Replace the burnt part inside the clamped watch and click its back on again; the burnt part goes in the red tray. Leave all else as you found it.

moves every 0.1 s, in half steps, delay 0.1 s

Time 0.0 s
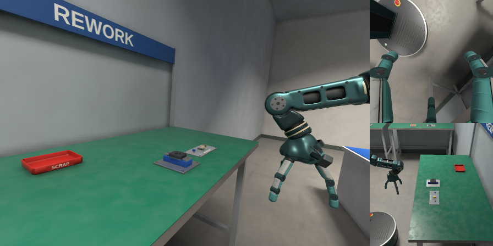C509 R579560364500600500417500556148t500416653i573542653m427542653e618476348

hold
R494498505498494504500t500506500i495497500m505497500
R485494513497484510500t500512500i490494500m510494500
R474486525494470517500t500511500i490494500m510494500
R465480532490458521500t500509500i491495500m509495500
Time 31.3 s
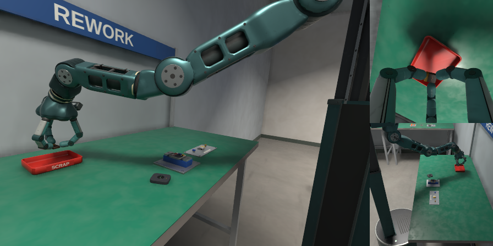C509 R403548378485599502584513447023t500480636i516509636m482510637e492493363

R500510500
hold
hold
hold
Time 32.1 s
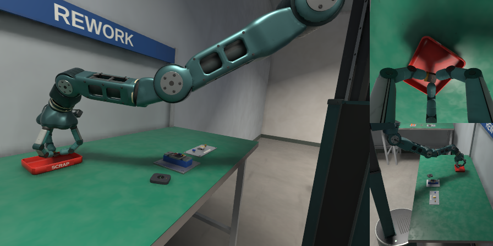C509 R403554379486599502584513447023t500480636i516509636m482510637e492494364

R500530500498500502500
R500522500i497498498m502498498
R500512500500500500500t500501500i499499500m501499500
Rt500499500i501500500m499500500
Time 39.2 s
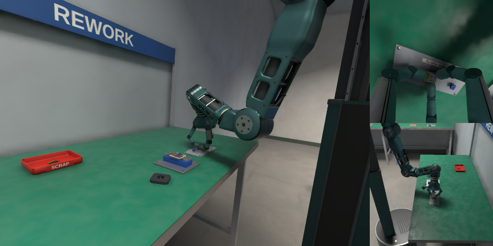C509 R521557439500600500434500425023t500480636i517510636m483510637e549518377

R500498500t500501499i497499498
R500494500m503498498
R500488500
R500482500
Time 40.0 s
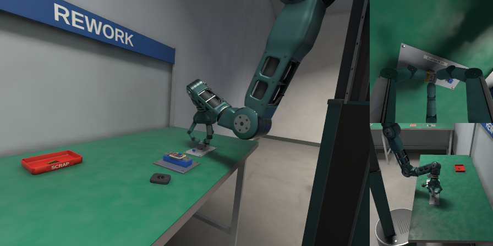C509 R521551439500600500434500425023t500480636i517510636m483510636e548517378

hold
hold
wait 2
R497484494500494500500
R490470485500488500500
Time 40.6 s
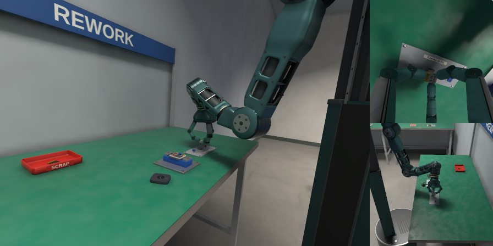C509 R521550439500600500434500425023t500480636i517510636m483510636e548517378

R480476464500476500500
R473492446500462500500
R470500441500452500500
R471500445500450500500
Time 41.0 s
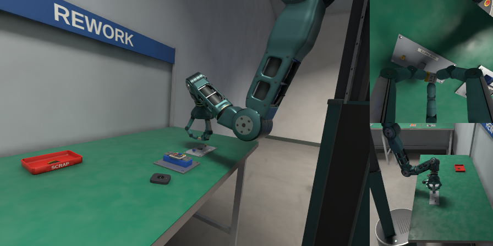C509 R516546429500600501456501410023t500480636i517510636m483510636e550519372

R473500450500450500500
R475500454500450500500
R475500454498450500500
R477500454498450500500
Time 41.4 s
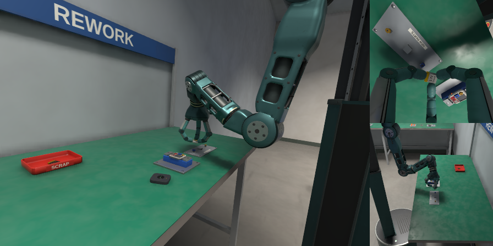C509 R511546420501600501488501401023t500480636i517510636m483510636e554520366

R477502454498450500500
R475502454500450500500
R475500454500450502500
R475500452498450502500
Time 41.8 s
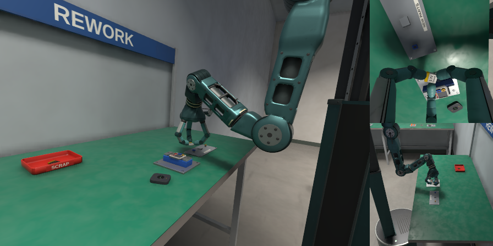C509 R506546410501600501525501403023t500480636i517510636m483510636e559521361

R473500448498452500500
R471500447500454500500
R473504448500460500500
R477508454498468500500
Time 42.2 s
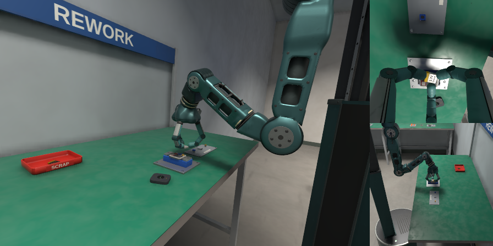C509 R500546399501600501557501418023t500480636i517510636m483510636e562521359

R485514471498480500500
R493518487
R498514496
hold
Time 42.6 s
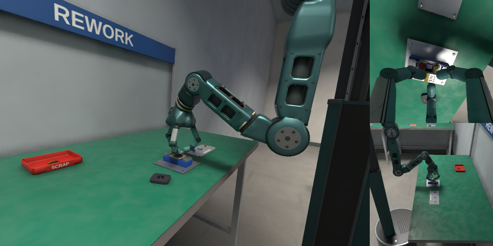C509 R497549394501600501567500426023t500480636i517510636m483510636e563521359

R500500500500500502500
hold
hold
R500502502
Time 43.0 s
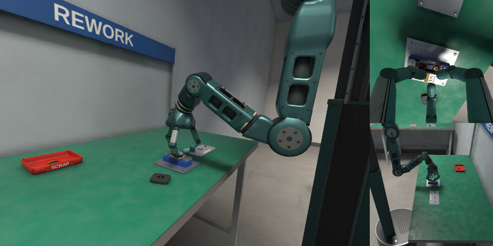C509 R497550394500600501567500426023t500480636i517510636m483510636e564521359

R498504504498500500500
R498506502
R500508500
R502508500
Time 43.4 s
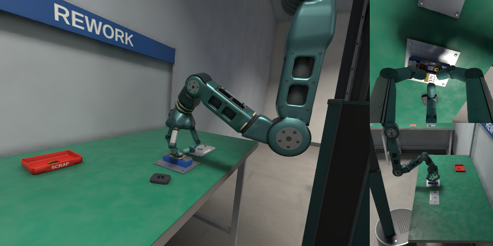C509 R497550394500600500567500426023t500480636i517510636m483510636e564521358

R500506500
hold
R500502500m502498499
Ri499499500m501499500
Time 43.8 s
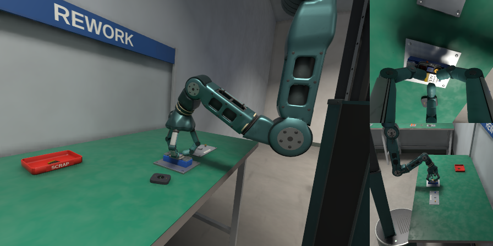C509 R497552394500600500567500426023t500480636i517510636m483510636e564521358

Rt500499500i501500500m499500500
Rt500498500i501501500m499501500
Rt500497500i502501500m498501500
Rt500497500i503502500m497501500
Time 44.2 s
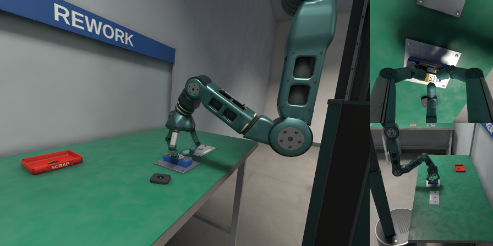C509 R497552394500600500567500426026t500478636i518510636m482511637e564521358

hold
hold
hold
R500494500
R500486500
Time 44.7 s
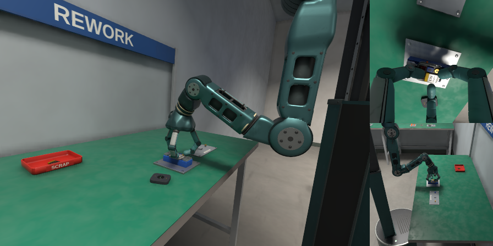C509 R497551394500600500567500426031t500476636i520512636m480512637e564521358

R500480500
R500478500
R500486500
hold
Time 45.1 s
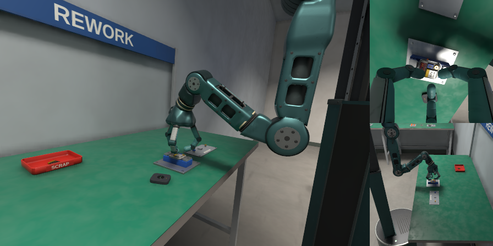C509 R497547394500600500567500426031t500476636i520512636m480512637e563521359

hold
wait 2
R495494488500498500500t500495501i505503501m496503500
R490490475500496500500t500490503i509505504m491505503
R481492454500492500500t500487507i511507508m489507507
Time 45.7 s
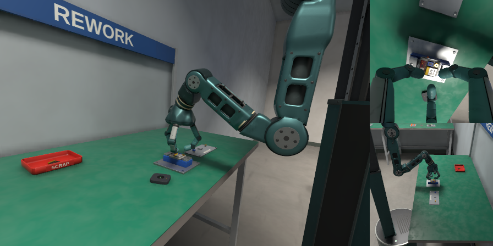C509 R495546390500600500568500427045t500469638i526515639m474515638e562521359

R476496436500488500500t500491506
R470500422500486500500
R468502419500484500500
R470504422500484500500
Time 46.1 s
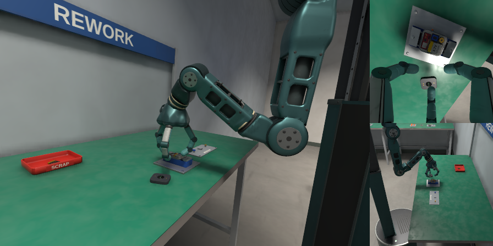C509 R490546376500600501575500434058t500463644i532519644m468519643e560521359

R475508432498488500500
R484518457498492500500
R494524482
R500518496
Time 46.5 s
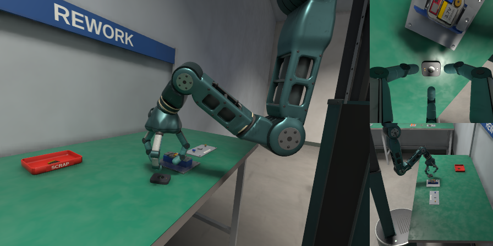C509 R486550366500600500579500439058t500463643i532519644m468519644e559521358

hold
hold
hold
hold
R500514500
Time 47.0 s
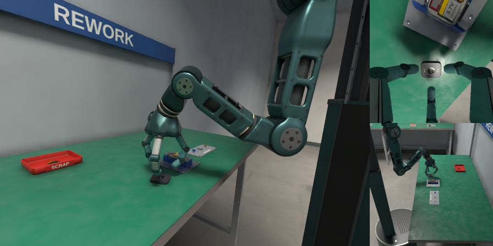C509 R486551366500600500579500439058t500463643i532519644m468519644e560521358

R498528500
R500532500
R500528500
R500522500
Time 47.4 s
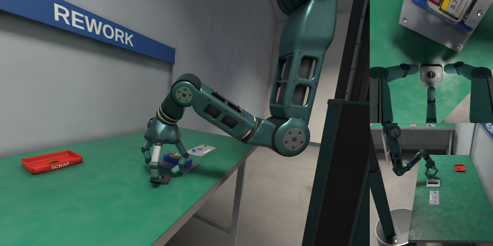C509 R486557366500600500579500439058t500463643i532519644m468519644e562521359

R500518500
hold
R500506500
Rt500504496i496498494m504498494
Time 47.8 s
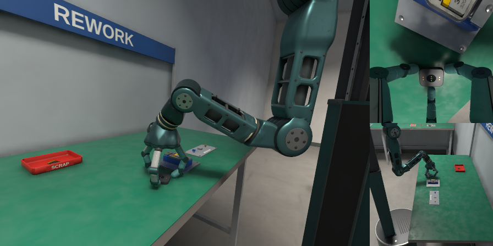C509 R486558366500600500579500439058t500463643i532519643m468519643e563521359

Rt500505493i496498493m504498493
Ri496498494m504498494
Rt500502500i499500501m501500501
Rt500500504i496498501m503498501
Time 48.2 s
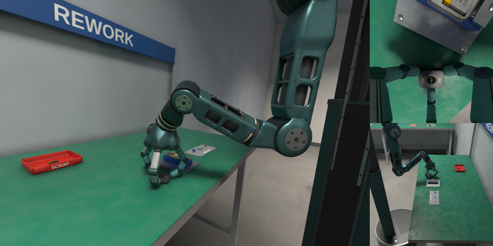C509 R486559366500600500579500439052t500466638i530517638m470517638e563521359

hold
R500496500t500502500i495497498m505497498
R500492500t500503499i496498498m504498498
R500488500
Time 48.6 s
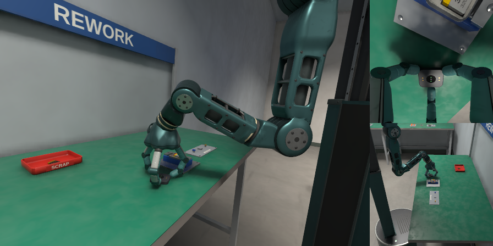C509 R486558366500600500579500439050t500465641i528516639m472516638e563521359

R500482500t500503498i497498498m502499499
R500478500t500503498m502499498
R500474500
R500478500
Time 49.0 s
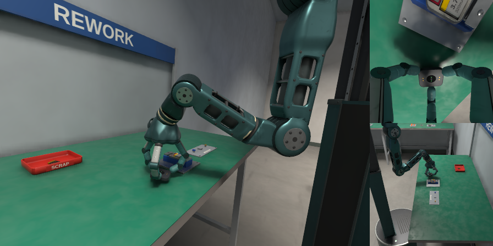C509 R486554366500600500579500439049t500466640i528516638m472516638e561521358

hold
hold
hold
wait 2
R500480504500502500500
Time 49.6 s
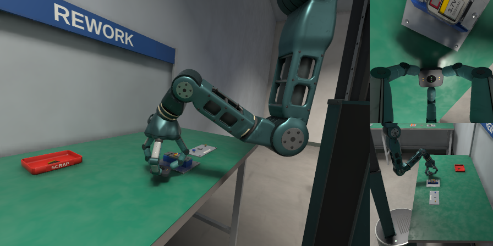C509 R486552366500600500579500439049t500466640i528516638m472516637e561521358

R503462514500506498500
R514466545498518496500
R526480578495530494500
R534490599493542493500
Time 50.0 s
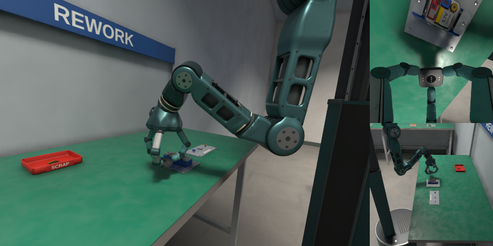C509 R488546373501600499573498432049t500466640i528516638m472516637e557521359

R536498601493544493500
R531502589495538492500
R525502572497528494500t500504498i498498498
R514510543500516496500
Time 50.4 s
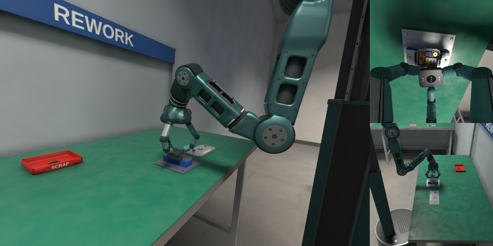C509 R495546392505600492550491414049t500466640i528516638m472516637e554520362

R506516520502506498500i498498499m501498500
R503512506
hold
R500502500
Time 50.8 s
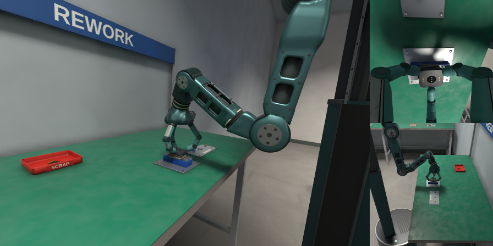C509 R497548397506600492546490412049t500467639i528516638m472516638e555520362

Ri498498499m503497499
hold
hold
R500504502496498498500
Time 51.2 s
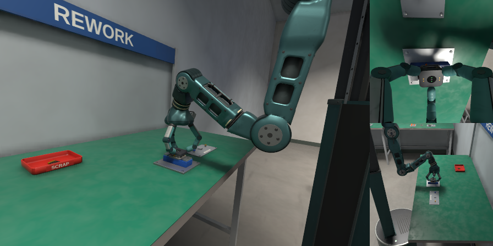C509 R497548397506600493546491412049t500467639i528516638m472516638e555520362

R498506502492496499500
R498508502494496499500
R498508502
R500506500
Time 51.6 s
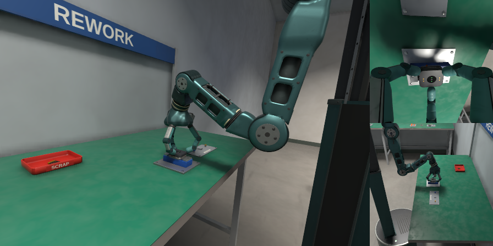C509 R497550397507599489548487413049t500467639i528516638m472516638e554520363

R500504500t500502500i499498500m502498499
Rt500501500i499499500m501499500
R500502500t500499501i500500501m500500501
Ri501501502m499501502
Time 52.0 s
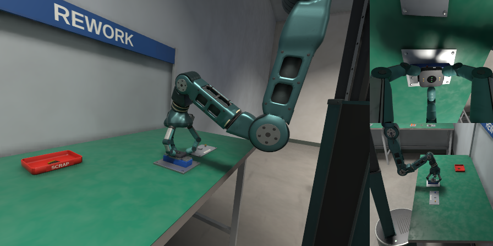C509 R497551397507599489548487413049t500467639i528516638m471516639e554520363

Rt500498503i502501503m498501503
Rt500497503i502501503m498501503
Rt500497503m498501503
Rt500496503
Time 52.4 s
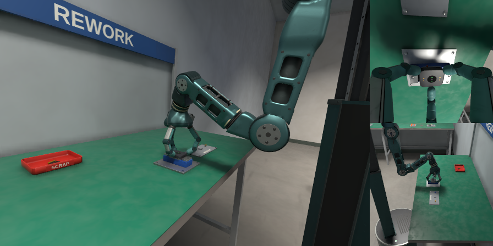C509 R497550397507599489548487413053t500467641i530518642m469518642e554520363

R500502500m501500500
R500498500t500495502
R500492500
R500490498504500504500
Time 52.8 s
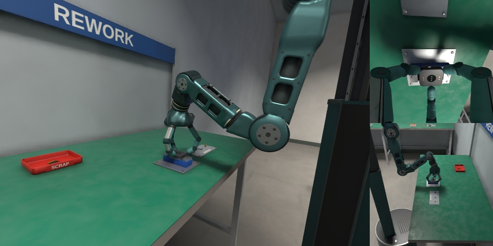C509 R497549397507599489548488413055t500463643i530518642m470518642e554520363

R498490496511500507500
R499492494515500509500t500501500i501500500m499500500
R499496494515500509500t500501500
R500500496509500507500
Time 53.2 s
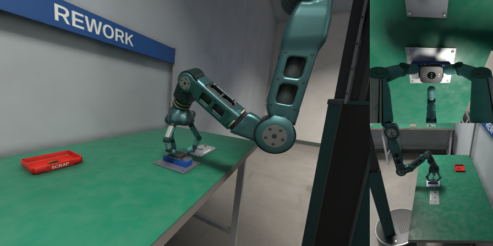C509 R496548396501600500549499413055t500464643i531518642m469518642e558521361

hold
hold
hold
R498498498t500502497i498499496m502499496
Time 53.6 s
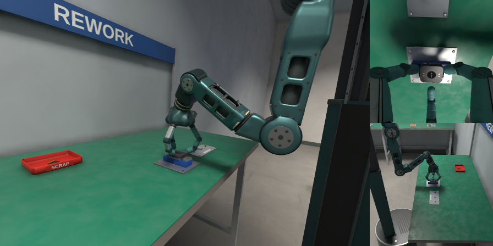C509 R496548396500600500548500413056t500464643i531518642m469518642e559521360

Rt500508494i493496495m506496494
Rt500511494i490494495m510494495
R500502500t500509497i491495498m509495498
Rm505497499
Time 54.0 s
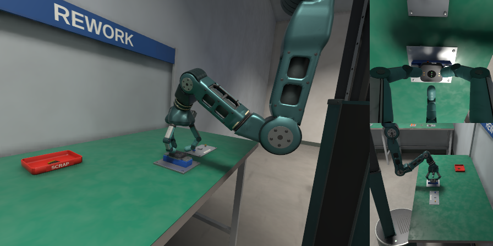C509 R496548396500600500548500413035t500474637i522513637m478513637e559521360

Rt500503500i496498500m504498500
R500502500t500503500
Rt500504499i498499499m502499499
R500504500t500504499i497498498m503499498
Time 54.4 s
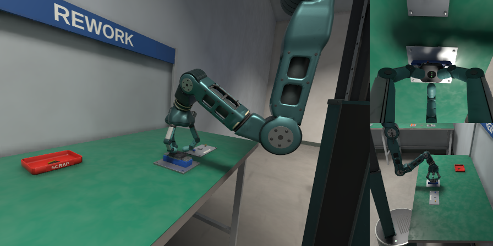C509 R496548396500600500548500413027t500478636i518511637m481511637e559521360

R500506500t500499500i499499500m501499500
R500508500t500500499i497498499m504498499
R500510500t500500501i501501501m499500501
R500508500
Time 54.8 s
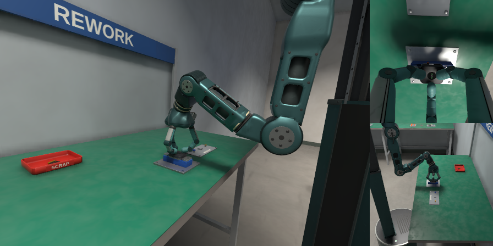C509 R496550396500600500548500413022t500479636i516509636m484509636e560521360

R500506500t500500501
R500504500502498500500
R500504498500494500500
R500504500500494500500
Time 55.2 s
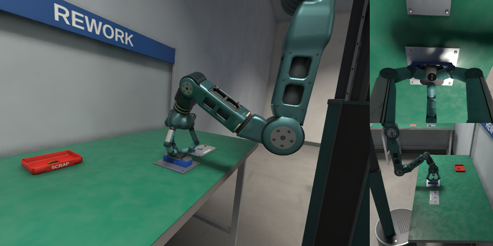C509 R496550396500600500551500414024t500480636i517510636m483510636e561521360

R502504500500496498500i501501501
R502506500
R500510498
R500514498t500499501i502501501m499501501
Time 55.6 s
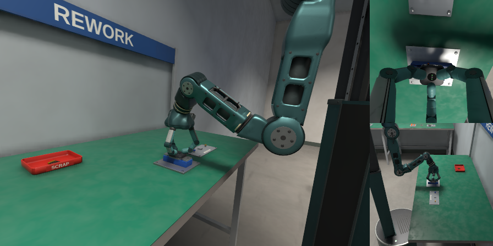C509 R496550396500600501552501414024t500480636i517510636m483510636e561521360

R500518500
R502520500t500498501i502501502
R502524498
Rt500498502i502501503m498501503
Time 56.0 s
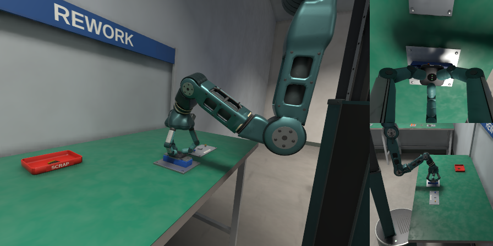C509 R496551396499600501552501414024t500480635i517510635m482510635e561521360

R502522500498500498500t500500501i500500501m500500501
Rt500501500i498499500m502499500
hold
R502518498
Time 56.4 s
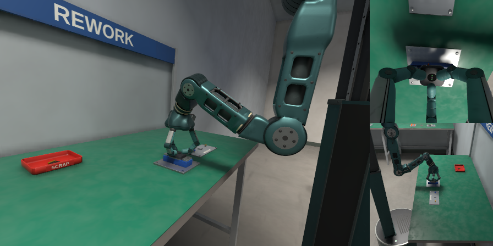C509 R496551396499600501552501414023t500480634i517510633m483510634e561521360

R502508498t500500501i500500501m500500501
R502494498t500497502i503502502m497502502
R502482498t500489504i510506503m490506503
R500470498t500485506i515508508m486508508
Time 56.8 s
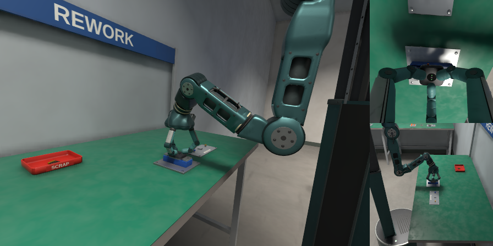C509 R496550396500600500552500414030t500476636i520511635m480512635e560521360

R500454496t500485511i514508513m484510514
R495438490500500504500t500486513i512507513m485508514
R482434464501500510500t500491510i510506510m491505509
R472438434503500514500t500495505i506503505
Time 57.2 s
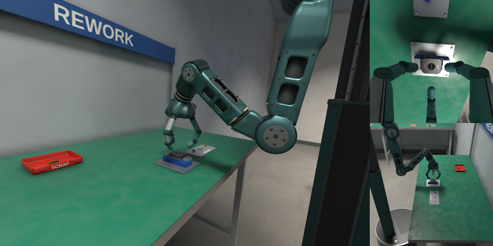C509 R493536391495600501552504414072t500457651i539522651m461523652e555520361

R464448417503500514500
R464460417501500514500
R471472432499500510500t500498500
R479482454499500506500
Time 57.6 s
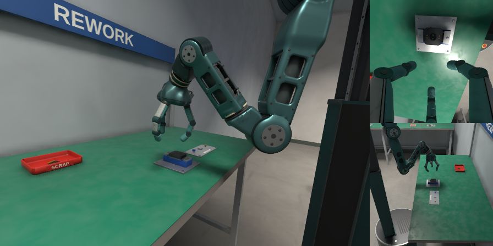C509 R486528375486599503551510414075t500455652i540523652m461523652e550520359

R488490477
hold
hold
hold
